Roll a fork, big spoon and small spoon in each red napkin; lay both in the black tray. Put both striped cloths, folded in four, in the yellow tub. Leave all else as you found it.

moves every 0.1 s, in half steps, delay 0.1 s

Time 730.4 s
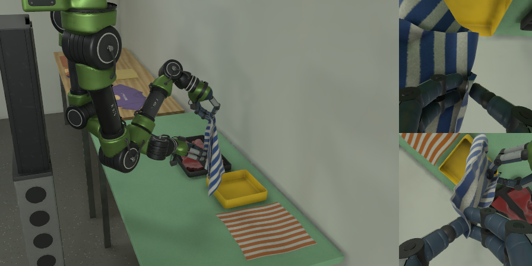C525 R515655621538588529410528533000t500495642i512506645m488506646e440662552 L511703635588537528470500595007t500512645i512489646m488488646e390664638

hold
hold
Lt500501500
hold
hold
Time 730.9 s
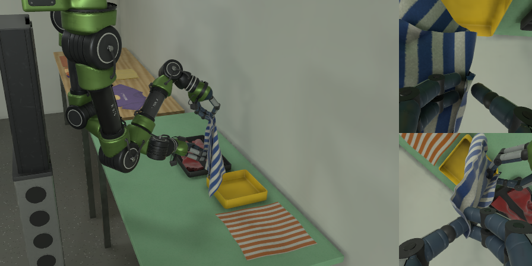C525 R515655621538588529410528533000t500495642i512506645m488506646e440662552 L511703635588537528470500595012t500515646i512486647m488486646e390664638

hold
hold
hold
hold
hold
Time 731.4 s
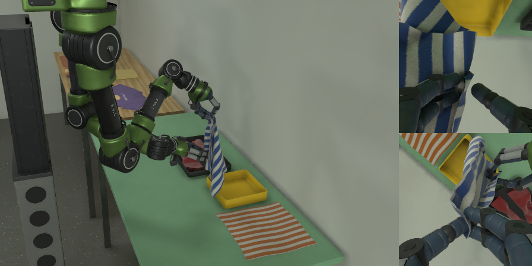C525 R515655621538588529410528533000t500495642i512506645m488506646e440662552 L511703635588537528470500595013t500516646i512486647m488486646e390664638

hold
hold
L502500500
L506500502
hold
hold
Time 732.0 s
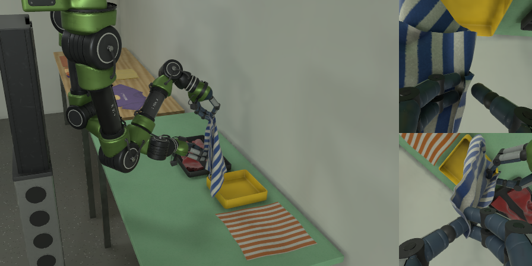C525 R515655621538588529410528533000t500495642i512506645m488506646e440662552 L512703635588537528470500595013t500516646i512486647m488486646e391664638

hold
hold
hold
hold
hold
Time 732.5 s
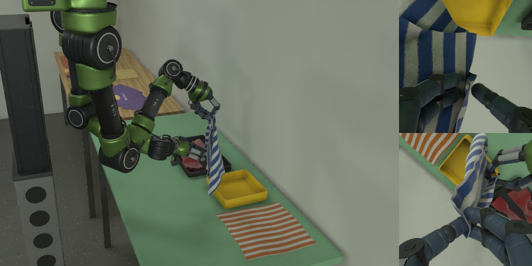C525 R515655621538588529410528533000t500495642i512506645m488506646e440662552 L512703635588537528470500595013t500516646i512486647m488486646e391664638

hold
hold
hold
hold
hold
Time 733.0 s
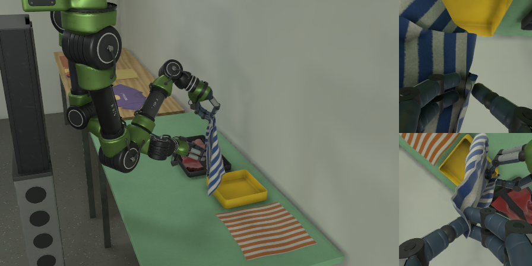C525 R515655621538588529410528533000t500495642i512506645m488506646e440662552 L512703635588537528470500595013t500516646i512486647m488486646e391664638

hold
hold
hold
hold
hold
